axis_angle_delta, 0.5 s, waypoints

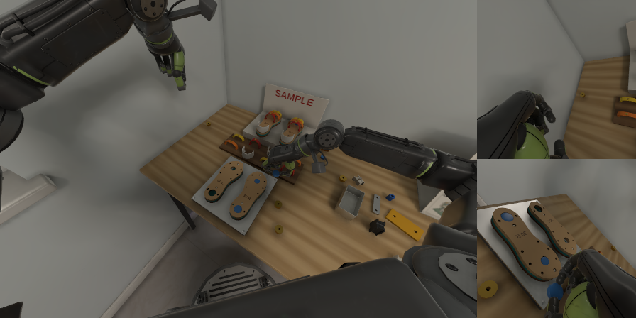R 404 -215 66, -1 -1 -100, 47 88 -1, 11, tips 18 28 107, 18 64 108, 7 44 68, -10 41 60, -22 40 54. L 572 46 331, 0 1 -100, -100 0 0, 16, tips 17 -25 106, 17 -69 107, 6 -44 74, -10 -40 66, -21 -39 59. Base. Head -11 49. Camera 99 -17 534, 65 -13 -75, -20 -98 0

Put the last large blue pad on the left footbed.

right position: -0.9 17.3 0.1; rotation: 0.01 -0.04 -1.00 12.4; gripper: 0.8; thumb: 0.0 0.1 -0.1; index: 0.1 -0.4 -0.2; middle: 0.0 0.0 -0.1; ring: 0.0 0.0 -0.1; little: 0.0 0.0 0.0
left position: 0.0 0.0 0.0; gripper: 1.6; thumb: -0.1 0.0 0.0; index: 0.0 0.0 0.0; middle: 0.0 0.0 0.0; ring: 0.0 0.0 0.0; little: 0.0 0.0 0.0
base: 0.0 0.0 0.0
